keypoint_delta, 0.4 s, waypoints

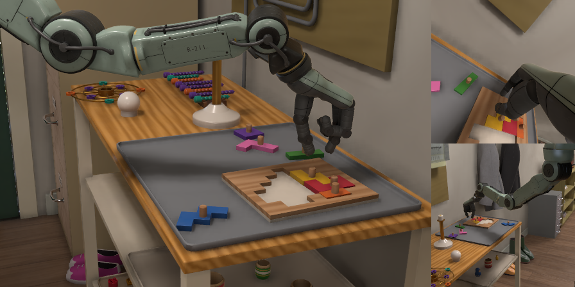R 205 410 1121, 0 100 0, 96 0 26, 11, tips 19 35 149, 21 77 150, 8 53 90, -13 48 80. Camera 478, 0 34 94, 100 -1 0

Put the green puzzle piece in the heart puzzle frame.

R489507603498499497497500502t500500500i500500500m500500500r500500500
